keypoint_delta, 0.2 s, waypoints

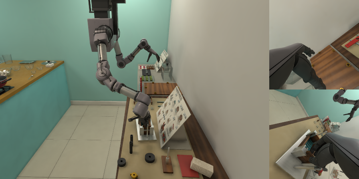R 77 683 919, 36 93 5, -11 -1 99, 10, tips 15 33 124, 21 58 126, 5 57 125, -12 43 56, -28 40 51. L 199 452 1731, 0 100 0, -100 0 5, 96, tips 15 12 123, 26 -105 124, 5 -106 125, -16 -106 122, -40 -102 103. Base. Camera 788, 0 41 91, 100 0 0

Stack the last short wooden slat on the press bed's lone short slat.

R499469504502501483498500519t500491500i501509499m500510500r500497506l501497505 L500500500t500500500 B500501500
